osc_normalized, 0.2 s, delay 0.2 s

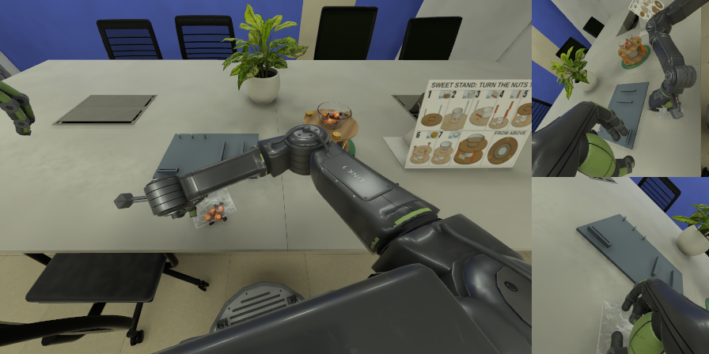R 431 112 25, -1 0 -100, 99 -13 -1, 19, tips 16 23 107, 17 71 108, 6 43 74, -10 40 66, -22 39 59. L 425 313 339, 0 0 -100, -48 88 0, 29, tips 15 -25 125, 24 -68 125, 7 -69 125, -10 -40 66, -21 -39 59. Base. Head -16 50. Camera 96 -18 505, 61 -17 -77, -27 -96 0

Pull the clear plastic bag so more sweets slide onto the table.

[-0.003, -0.004, -0.027, 0.000, 0.000, 0.000, 0.43, 0.000, 0.000, 0.000, 0.000, 0.000, 0.000, 0.000, 0.000, 0.000, 0.000, 0.000, 0.000, 0.000, 0.000, 0.000, 0.000, 0.000, 0.000, 0.000, 0.000, 0.000, 0.40, 0.000, 0.000, 0.000, 0.000, 0.000, 0.000, 0.000, 0.000, 0.000, 0.000, 0.000, 0.000, 0.000, 0.000, 0.000, 0.000, 0.000, 0.000, 0.000, 0.000]
